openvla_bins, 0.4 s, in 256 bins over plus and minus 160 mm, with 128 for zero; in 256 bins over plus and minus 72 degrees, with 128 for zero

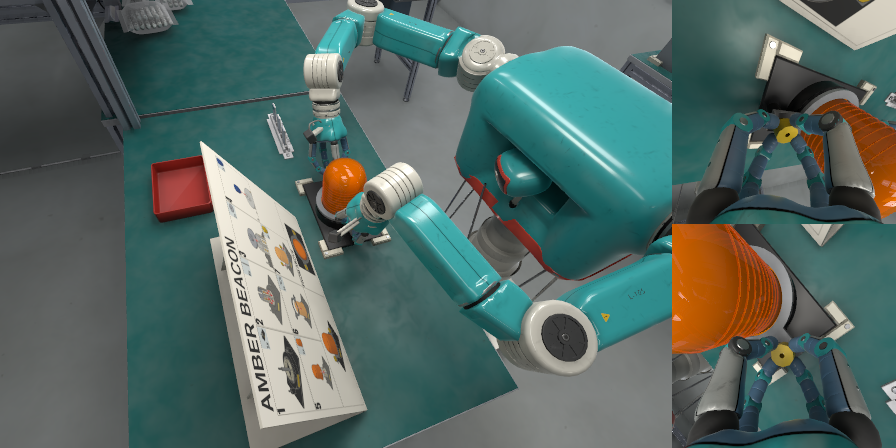R -14 -131 823, 5 84 53, -38 -48 79, 22, tips 0 -18 123, 16 0 122, 0 17 123, -17 0 122. L 44 1 735, -20 24 95, -97 -18 -16, 21, tips 0 18 121, 16 0 121, 0 -17 122, -19 0 123. Camera 1398, 7 -59 -81

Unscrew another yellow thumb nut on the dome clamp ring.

128 128 128 124 56 83 13 128 129 127 127 128 127 128 127 127 128 128 128 128 128 128 144 108 49 35 128 128 128 128 129 128 127 127 128 129 129 127
